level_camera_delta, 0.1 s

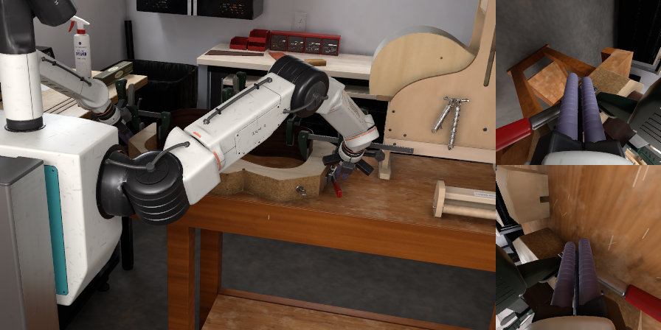R 311 686 1612, -2 78 63, 74 43 -51, 10. L -358 685 1820, 37 78 50, 27 -61 75, 10. Camera 712, 2 38 92, 100 -4 0

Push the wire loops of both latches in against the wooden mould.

R494499502500500500499 L506499498500500500499
